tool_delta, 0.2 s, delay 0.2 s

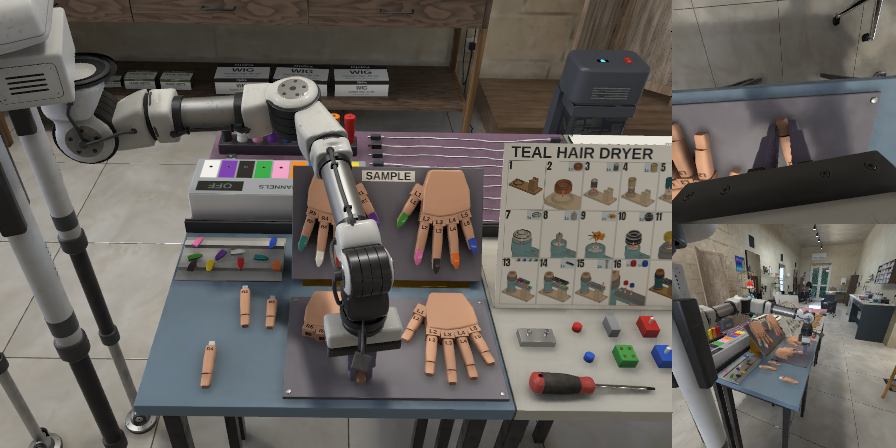R 51 783 575, 1 100 0, -99 1 -16, 15. Base. Camera 1665, 1 64 77, 100 -2 0

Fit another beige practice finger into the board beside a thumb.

R490500500500500500485 B500500500
